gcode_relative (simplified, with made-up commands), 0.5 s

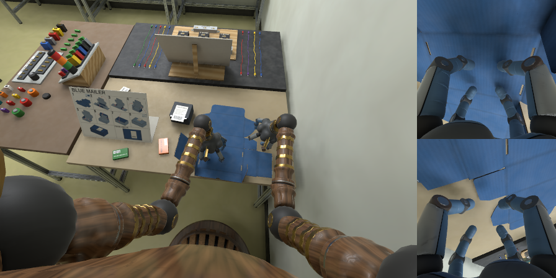R 713 -187 62, 31 21 -93, 81 46 37, 74, tips 0 -47 179, 47 0 179, 0 47 179, -48 0 179. L 576 51 28, -1 -23 -97, -71 68 -15, 72, tips 0 44 178, 47 0 179, 0 -47 179, -44 -1 178. Base. Camera 97 9 1020, 49 8 -87, 16 -99 0

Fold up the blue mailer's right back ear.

T1 G91 G1 X-0.1 Y4.9 Z-17.3 A0.0 B0.0 C0.0 S74.7
T2 G91 G1 X0.0 Y0.0 Z0.0 A0.0 B0.0 C0.0 S82.6
T2 M100 (thumb) 0.0 3.0 1.1
T2 M100 (ring) -4.3 0.3 1.1
